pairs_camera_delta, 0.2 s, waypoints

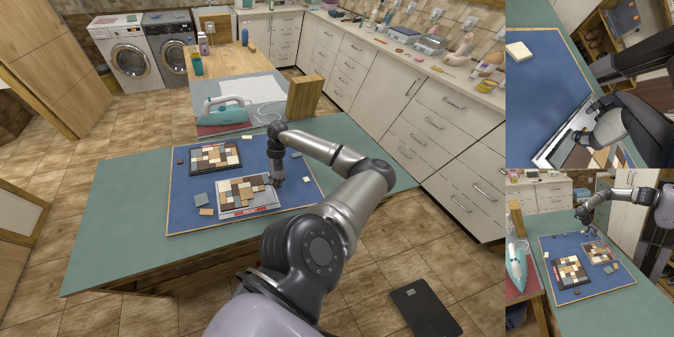R 80 48 688, -20 50 84, 24 86 -46, 23, tips 12 15 104, 13 64 105, 6 37 62, -8 34 56. Base. Head -57 52. Camera 634, 0 -61 -79

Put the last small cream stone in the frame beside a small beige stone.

position x=+118 y=-26 z=+19 rotation rx=-5.3 ry=+5.3 rz=-9.4 grip=+1 thumb thumb_x=+0 thumb_y=+0 thumb_z=+0 index index_x=+0 index_y=+0 index_z=+0 middle middle_x=+0 middle_y=+0 middle_z=+0 ring ring_x=+0 ring_y=+0 ring_z=+0 | base forward=+0 left=+0 turn_left=+0.1
